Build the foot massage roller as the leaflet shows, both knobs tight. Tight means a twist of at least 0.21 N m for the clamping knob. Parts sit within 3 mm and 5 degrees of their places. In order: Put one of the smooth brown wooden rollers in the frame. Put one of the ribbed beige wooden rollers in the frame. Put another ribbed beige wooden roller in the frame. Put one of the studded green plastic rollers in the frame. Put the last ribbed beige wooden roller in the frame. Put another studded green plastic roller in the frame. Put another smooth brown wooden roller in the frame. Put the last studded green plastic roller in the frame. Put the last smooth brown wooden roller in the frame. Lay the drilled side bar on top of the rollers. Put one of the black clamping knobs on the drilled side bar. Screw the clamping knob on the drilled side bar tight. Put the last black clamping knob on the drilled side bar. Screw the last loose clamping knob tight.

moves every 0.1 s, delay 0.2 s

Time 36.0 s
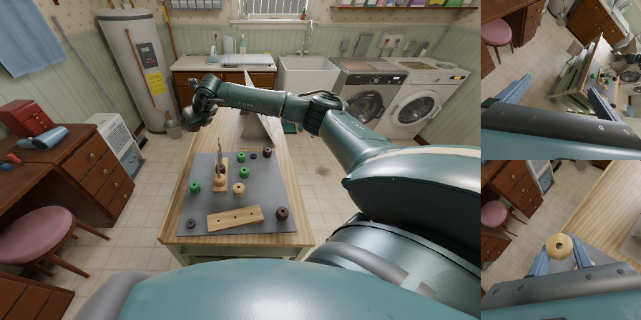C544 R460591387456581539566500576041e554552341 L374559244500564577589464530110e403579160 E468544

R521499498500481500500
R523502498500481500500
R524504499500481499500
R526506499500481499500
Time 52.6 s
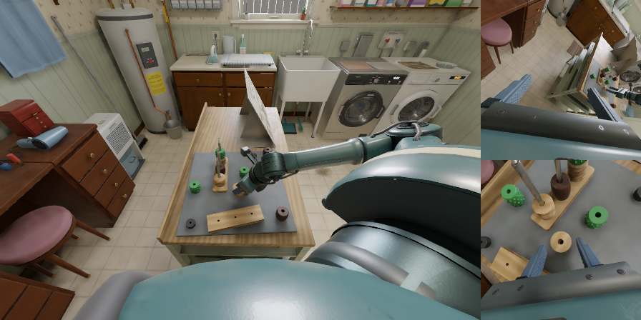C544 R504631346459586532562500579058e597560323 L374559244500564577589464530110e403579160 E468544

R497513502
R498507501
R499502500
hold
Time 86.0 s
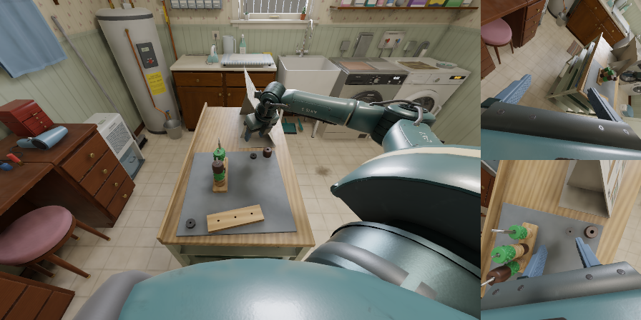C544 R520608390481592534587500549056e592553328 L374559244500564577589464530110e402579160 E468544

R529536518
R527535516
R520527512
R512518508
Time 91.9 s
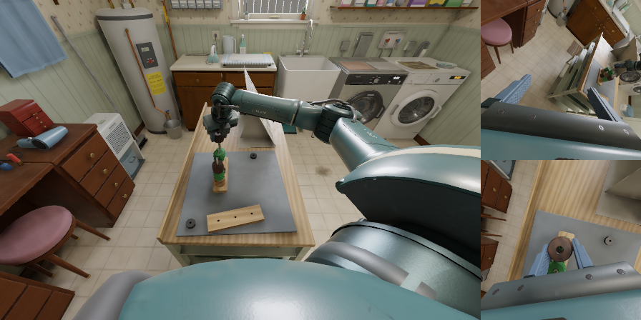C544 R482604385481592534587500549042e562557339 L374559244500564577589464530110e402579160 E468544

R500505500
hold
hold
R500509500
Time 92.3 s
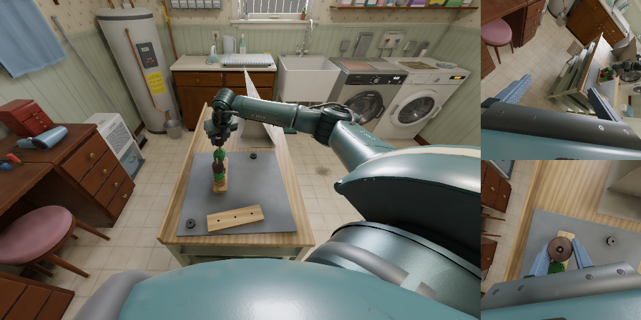C544 R482608386481592534587500549042e562559338 L374559244500564577589464530110e402579160 E468544

R500517500
R500520500
R500516500
R500510500
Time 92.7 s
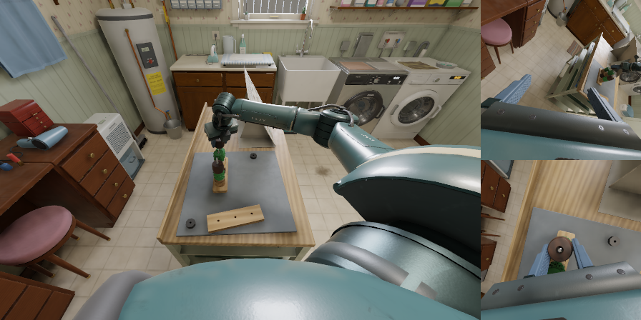C544 R482613386481592534587500549042e561561338 L374559244500564577589464530110e403579160 E468544

R500504500500500500510
R500501500500500500509
hold
hold
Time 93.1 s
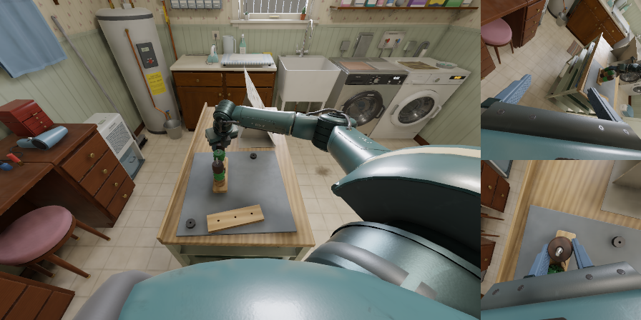C544 R482616386481592534587500549042e561562338 L374559244500564577589464530110e402579160 E468544

hold
hold
R502490496
R504480492
R506475487500499500500
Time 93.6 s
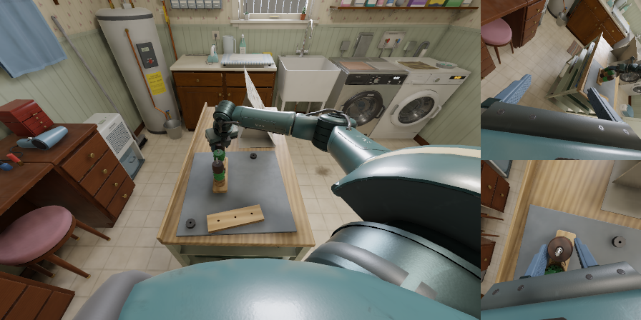C544 R482616385481592534587500549051e561562338 L374559244500564577589464530110e403579160 E468544

R507475483500497500503
R507476478500492500500
R507478473499486499500
R508482469498482498500
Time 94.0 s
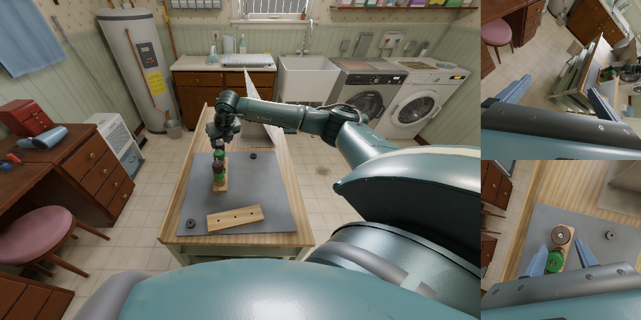C544 R484606379480592534586500552054e566558338 L374559244500564577589464530110e403579160 E468544

R509486466498482499504
R510489463499482499500e522490494
R510492462499482499500
R510495462498482499500
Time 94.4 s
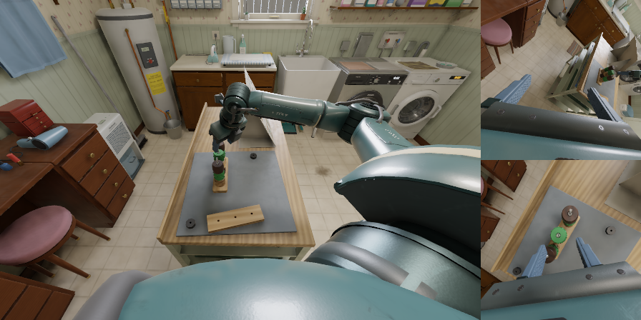C544 R489598363473593525567500574058e577554335 L374559244500564577589464530110e403579160 E468544

R510500463498481498504
R509504467499481498500
R507508471499482499503
R507514473499482499500
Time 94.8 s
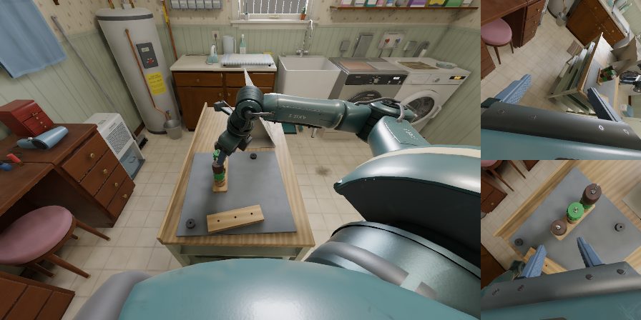C544 R493597348469594516544500590062e585552332 L374559244500564577589464530110e403579160 E468544

R507519474499482498500
R508525473499482498500
R508529473500482498504
R508535473500482498500
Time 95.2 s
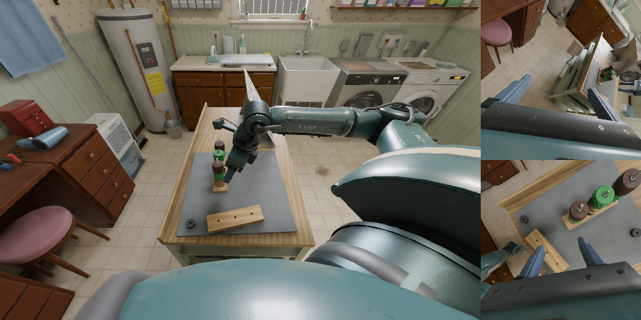C544 R496605336468595506519500598065e589554330 L374559244500564577589464530110e403579160 E468544

R508539474500482498500
R508540476500482499500
R507536478500483499504
R505527484500487499500
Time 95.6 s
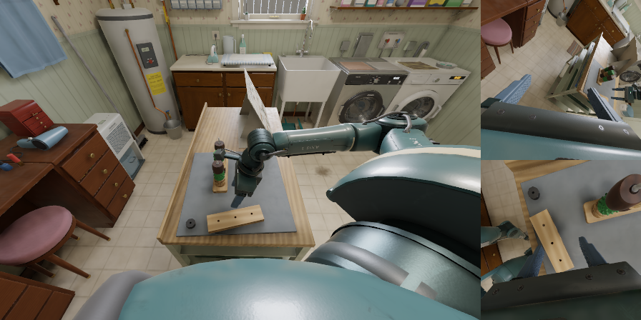C544 R500621325470595498491500600069e591558327 L374559244500564577589464530110e403579160 E468544

R503517490500491499500
R502509495
R501504498500498500500
hold
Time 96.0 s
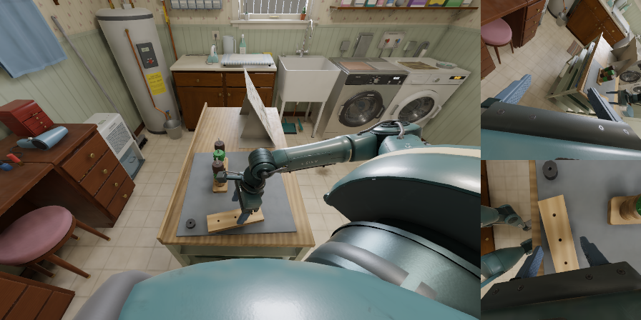C544 R502629320471596493477500597073e591561327 L374559244500564577589464530110e403579160 E468544

hold
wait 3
R498507500e496500503
R497515499
R496518499
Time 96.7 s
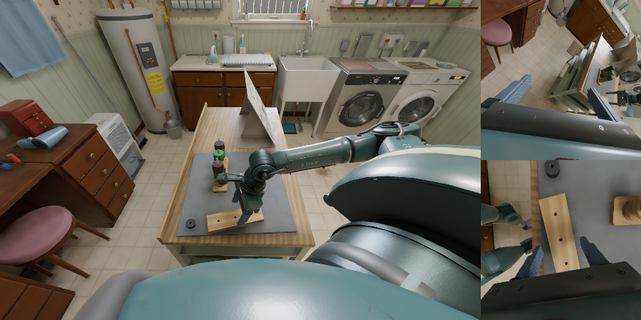C544 R502630320471596493476500597073e590561327 L374559244500564577589464530110e403579160 E468544

R497518500
R497516500
R498512499
R499507499
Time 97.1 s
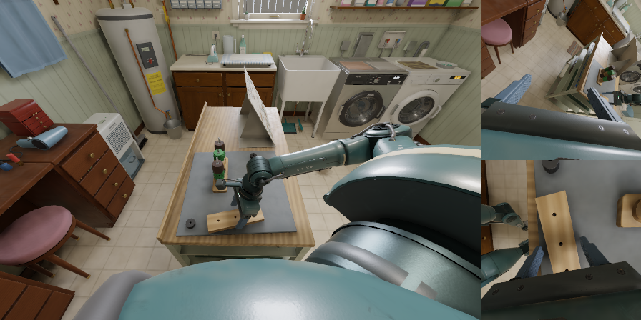C544 R500637320471596493476500597073e588564327 L374558244500564577589464530110e402579160 E468544

hold
R500501500
R500500500500500500474
hold
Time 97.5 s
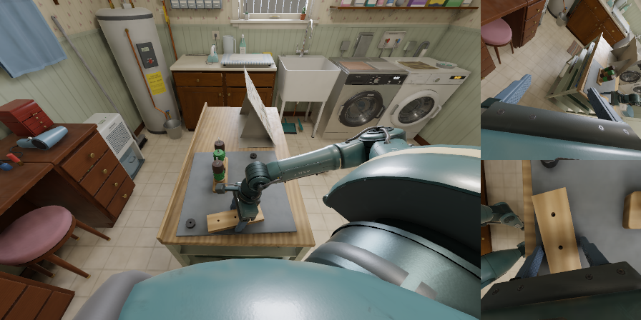C544 R500640319471596493476500597073e587565327 L374559244500564577589464530110e402579160 E468544

hold
hold
hold
hold
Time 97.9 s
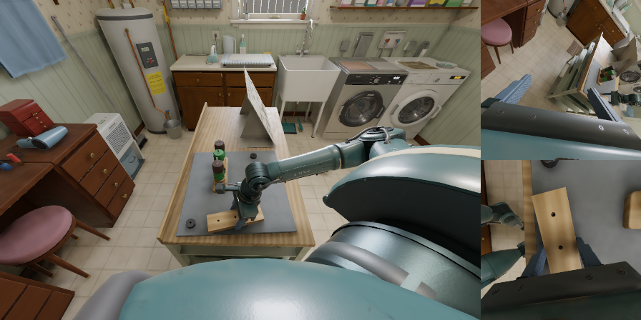C544 R500640319471596493476500597058e587565327 L374559244500564577589464530110e402579160 E468544

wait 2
R501488501
R501476502
R501467504500504500500
R501464506500508500500
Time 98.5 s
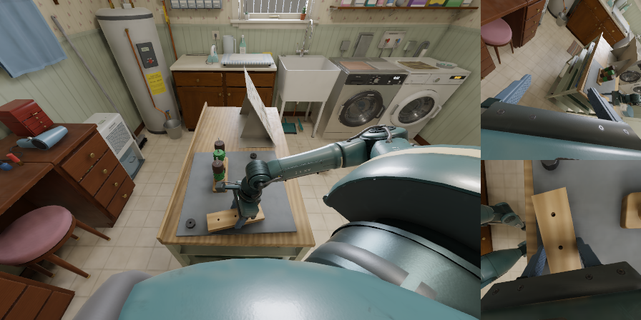C544 R500637319471596493476500597058e588564327 L374559244500564577589464530110e402579160 E468544

R501467508500513500500
R501471509499517500500
R500473510500518500500
R500474511500518500500
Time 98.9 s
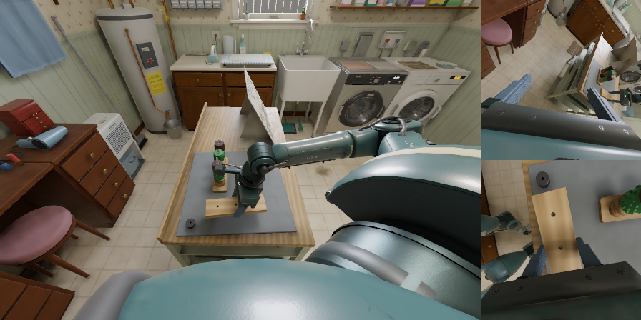C544 R500621323471596498494500600058e591558327 L374559244500564577589464530110e402579160 E468544

R499473511500518500500
R499473512500518500500
R499471513500518500500
R500470514500518500500
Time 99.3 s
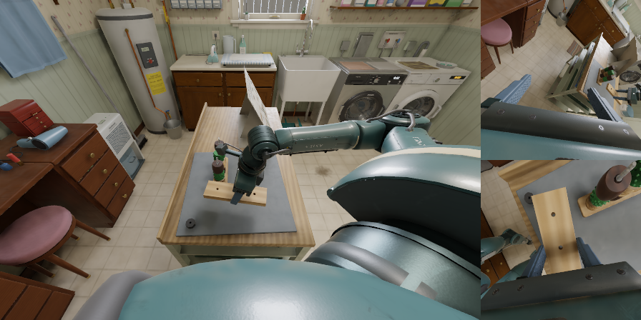C544 R500611327471596505518500598058e591556328 L374559244500564577589464530110e402579160 E468544

R500471515500518500500e496489505
R500474516500518500500
R500478517500518500500
R500482517500518500500
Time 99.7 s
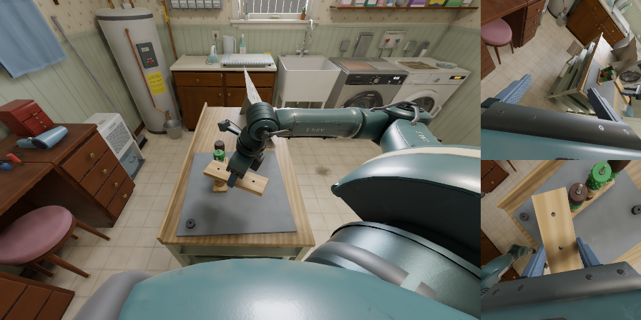C544 R500599333474596513544500590058e590552330 L374559244500564577589464530110e402579160 E468544

R500485517500518501500
R500489517500518501500
R501492518500518500500
R500495519500518500500
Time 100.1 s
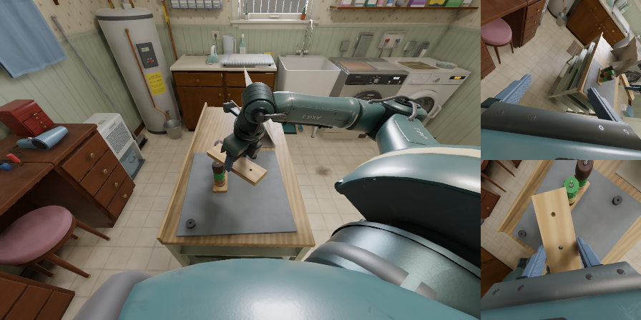C544 R500591342479596520569500572058e586550332 L374559244500564577589464530110e403579160 E468544

R500498520500518500500
R501501522501518500500
R501503524501518500500
R501505525500518500500
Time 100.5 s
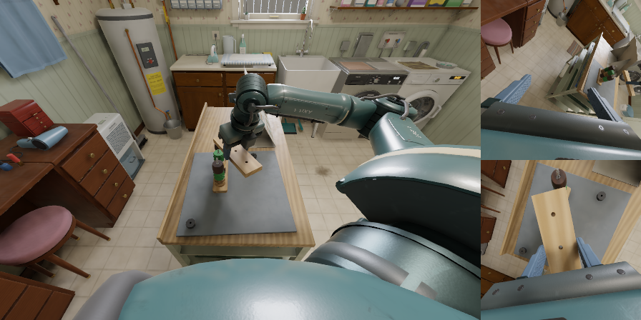C544 R500590349484596524584500554058e583550333 L374559244500564577589464530110e403579160 E468544

R500507525500517500500
R500509526500518500500
R500510528500518500500
R501510527500517500500
